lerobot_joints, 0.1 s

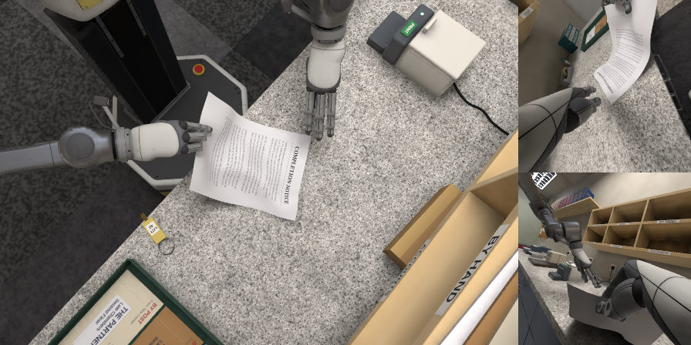R joints -13 53 -46 129 -50 -5 95, 348 -98 124, 27 63 -73, 69 40 60, 0, tips 17 42 135, 18 57 136, 7 49 68, -12 47 60. L joints 56 62 -96 134 19 -54 43, 466 157 81, 14 24 -96, -50 86 14, 40, tips 30 -105 101, 29 -155 104, 4 -166 110, -19 -157 105. Torso joints 850. Camera 623 -233 953, -15 17 -97, 75 66 -1
{"right_j1.pos": -13.2, "right_j2.pos": 53.5, "right_j3.pos": -46.0, "right_j4.pos": 128.9, "right_j5.pos": -50.3, "right_j6.pos": -5.1, "right_j7.pos": 94.5, "right_grip.pos": 0, "right_thumb_x.pos": 17.1, "right_thumb_y.pos": 42.1, "right_thumb_z.pos": 135.0, "right_index_x.pos": 17.7, "right_index_y.pos": 56.5, "right_index_z.pos": 135.9, "right_middle_x.pos": 6.8, "right_middle_y.pos": 48.7, "right_middle_z.pos": 67.7, "right_ring_x.pos": -11.5, "right_ring_y.pos": 46.9, "right_ring_z.pos": 60.2, "left_j1.pos": 55.8, "left_j2.pos": 62.3, "left_j3.pos": -96.2, "left_j4.pos": 134.5, "left_j5.pos": 18.6, "left_j6.pos": -53.7, "left_j7.pos": 42.6, "left_grip.pos": 38, "left_thumb_x.pos": 30.4, "left_thumb_y.pos": -104.5, "left_thumb_z.pos": 101.2, "left_index_x.pos": 29.2, "left_index_y.pos": -155.4, "left_index_z.pos": 104.3, "left_middle_x.pos": 4.4, "left_middle_y.pos": -165.9, "left_middle_z.pos": 110.1, "left_ring_x.pos": -19.0, "left_ring_y.pos": -156.8, "left_ring_z.pos": 105.2, "t1.pos": 850.2}

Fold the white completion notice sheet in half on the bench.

{"right_j1.pos": 5.8, "right_j2.pos": 64.2, "right_j3.pos": -65.4, "right_j4.pos": 134.7, "right_j5.pos": -41.8, "right_j6.pos": -21.7, "right_j7.pos": 99.5, "right_grip.pos": 1, "right_thumb_x.pos": 18.1, "right_thumb_y.pos": 57.1, "right_thumb_z.pos": 130.0, "right_index_x.pos": 19.9, "right_index_y.pos": 43.1, "right_index_z.pos": 131.0, "right_middle_x.pos": 6.8, "right_middle_y.pos": 47.9, "right_middle_z.pos": 67.8, "right_ring_x.pos": -11.6, "right_ring_y.pos": 47.0, "right_ring_z.pos": 60.2, "left_j1.pos": 55.9, "left_j2.pos": 62.4, "left_j3.pos": -96.1, "left_j4.pos": 134.5, "left_j5.pos": 18.8, "left_j6.pos": -53.6, "left_j7.pos": 42.5, "left_grip.pos": 38, "left_thumb_x.pos": 30.8, "left_thumb_y.pos": -104.5, "left_thumb_z.pos": 100.6, "left_index_x.pos": 29.3, "left_index_y.pos": -155.0, "left_index_z.pos": 104.8, "left_middle_x.pos": 4.4, "left_middle_y.pos": -165.1, "left_middle_z.pos": 110.9, "left_ring_x.pos": -19.0, "left_ring_y.pos": -156.7, "left_ring_z.pos": 105.3, "t1.pos": 849.6}
